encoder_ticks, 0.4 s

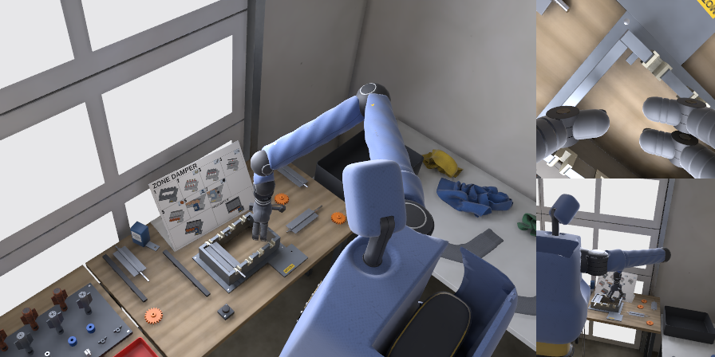R joints 92 53 -119 116 -65 -11 27, 615 -331 104, 0 -1 -100, -56 83 -1, 26, tips 0 -25 159, 15 24 161, -15 23 160. Torso joints 901. Base. Camera -164 689 1736, 42 -55 -72, -76 -64 5
3096,2653,691,3372,1310,1918,2352,26,0,-25,159,15,24,161,-15,23,160,901,0,0,2048

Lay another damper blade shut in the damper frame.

3126,2763,652,3366,1326,1931,1983,26,0,-25,159,15,24,160,-15,24,160,898,0,0,2048
